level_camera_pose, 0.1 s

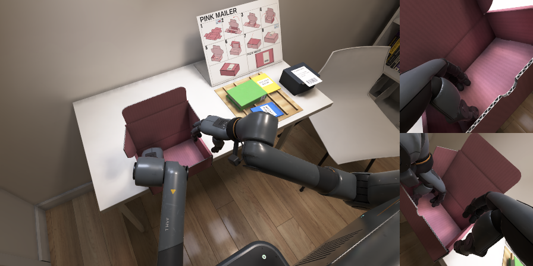R 16 585 385, -17 98 12, -78 -21 59, 49, tips 17 14 124, 27 80 124, 6 79 125, -13 40 67. L -142 702 354, -1 100 0, 24 1 -97, 46, tips 17 -16 124, 26 -78 125, 6 -78 125, -13 -40 66. Base. Camera 1501, 0 81 59, 100 0 0
R504646346483598512422479559049t500500500i500500500m500500500r500500500 L465675339499600500524501403046t500500500i500500500m500500500r500500500 B500500500

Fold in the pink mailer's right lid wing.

R504647346486598510422483560049i500499501m500501499 L464679338499600498525498403048t501499500i501493500
